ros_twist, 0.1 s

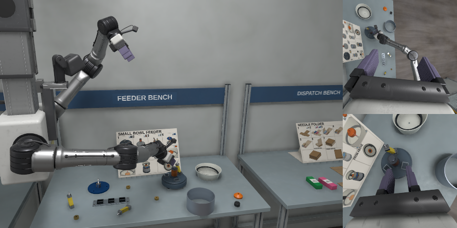R 703 110 191, 60 38 -71, 53 -85 0, 30. L 469 45 803, 50 -32 -80, -27 -94 20, 94. Base. Camera 302 -1271 922, 27 92 -29, 96 -27 2

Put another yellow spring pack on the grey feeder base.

right_twist: {linear: {x: 0.000, y: 0.000, z: 0.000}, angular: {x: 0.00, y: 0.00, z: 0.00}}
right_gripper: {position: 0.030}
left_twist: {linear: {x: 0.000, y: 0.000, z: 0.000}, angular: {x: 0.00, y: 0.00, z: 0.00}}
left_gripper: {position: 0.094}
cmd_vel: {linear: {x: -0.175, y: 0.008}, angular: {z: -0.27}}
